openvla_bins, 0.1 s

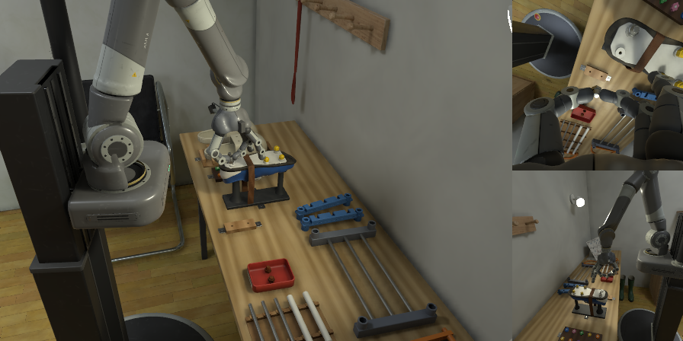R -76 -34 1346, -1 84 54, 80 -32 51, 9, tips 0 -19 159, 30 94 176, 0 13 161, -30 95 176. Base. Camera 937, 2 -84 -54

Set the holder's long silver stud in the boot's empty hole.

128 123 129 129 101 110 0 128 128 128 128 128 128 128 128 128 128 128 128 128 128 128
